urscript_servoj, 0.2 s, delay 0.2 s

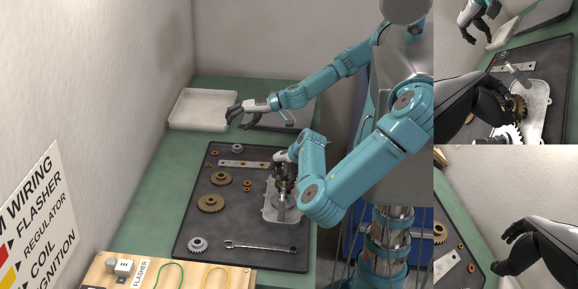R joints 29 48 -57 113 -22 -49 65, 522 -209 154, 58 -8 -81, 80 28 54, 52, tips 15 13 124, 24 80 126, 6 80 125. L joints 45 20 -86 110 13 -70 57, 343 -34 68, -2 -1 -100, -82 58 2, 28, tips 15 -24 124, 24 -66 125, 6 -67 125. Torso joints 394. Base. Camera 291 1300 1089, 17 -82 -56, -98 -18 -3
servoj([0.5024, 0.8373, -1.0004, 1.9704, -0.3923, -0.8542, 1.1329]) # right
rq_move(118) # right
set_thumb([0.015, 0.013, 0.124]) # right
set_index([0.024, 0.080, 0.126]) # right
set_middle([0.006, 0.080, 0.125]) # right
servoj([0.7798, 0.3540, -1.4975, 1.9223, 0.2340, -1.2204, 0.9866]) # left
rq_move(182) # left
set_thumb([0.015, -0.024, 0.124]) # left
set_index([0.024, -0.066, 0.125]) # left
set_middle([0.006, -0.067, 0.125]) # left
set_torso([0.394])
set_base([0.000, 0.000, 0.0000])

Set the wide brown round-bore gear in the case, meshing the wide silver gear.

rq_move(117) # right
servoj([0.7631, 0.3511, -1.5039, 1.8926, 0.2153, -1.1910, 0.9864]) # left
rq_move(223) # left
set_thumb([0.016, -0.043, 0.119]) # left
set_index([0.023, -0.056, 0.123]) # left
set_middle([0.006, -0.058, 0.122]) # left
